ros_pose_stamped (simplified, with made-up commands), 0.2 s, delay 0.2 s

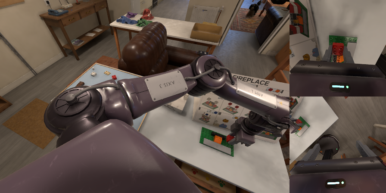R 471 -305 352, 3 -1 -100, -9 -100 1, 110. L 571 -20 47, 0 0 -100, -88 -48 0, 30. Base. Head 54 50. Camera 101 59 637, 37 52 -77, 81 -59 0
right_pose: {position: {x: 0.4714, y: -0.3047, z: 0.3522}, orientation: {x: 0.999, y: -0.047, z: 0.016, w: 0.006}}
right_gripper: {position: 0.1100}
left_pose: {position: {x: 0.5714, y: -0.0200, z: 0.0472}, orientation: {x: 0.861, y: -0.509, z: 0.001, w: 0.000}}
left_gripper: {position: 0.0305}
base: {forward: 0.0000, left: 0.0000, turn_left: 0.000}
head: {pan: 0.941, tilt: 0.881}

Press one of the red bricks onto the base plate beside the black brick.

right_pose: {position: {x: 0.4716, y: -0.3044, z: 0.3522}, orientation: {x: 0.999, y: -0.047, z: 0.016, w: 0.006}}
left_pose: {position: {x: 0.5708, y: -0.0175, z: 0.0314}, orientation: {x: 0.861, y: -0.509, z: 0.001, w: 0.000}}
left_gripper: {position: 0.0000}
base: {forward: 0.0002, left: 0.0000, turn_left: 0.000}
head: {pan: 0.940, tilt: 0.880}
